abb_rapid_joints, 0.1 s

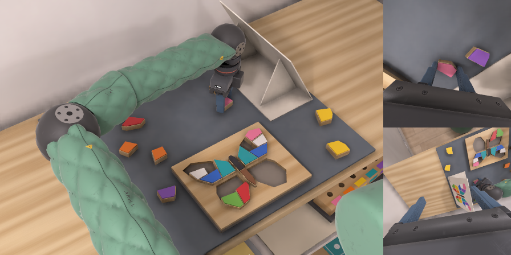R joints -19 131 33 106 129 -86 33, 666 -391 430, 0 0 -100, 0 100 0, 110. L joints 93 9 -102 82 -85 79 112, 808 -167 29, 0 0 -100, 64 -77 0, 46. Torso joints 560. Camera -71 392 1092, 59 -31 -75, -46 -89 0
T_ROB_R: MoveAbsJ [-18.6,131.3,32.6,105.7,129.0,-86.3,33.1], vmax, fine, tool0;
T_ROB_R: g_MoveTo 110.0;
T_ROB_L: MoveAbsJ [93.3,9.1,-101.7,81.6,-85.4,78.9,111.7], vmax, fine, tool0;
T_ROB_L: g_MoveTo 45.8;
Set_torso [560.0];

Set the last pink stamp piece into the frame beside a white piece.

T_ROB_L: MoveAbsJ [93.6,9.1,-101.5,81.6,-85.2,79.2,111.7], vmax, fine, tool0;
T_ROB_L: g_MoveTo 43.0;
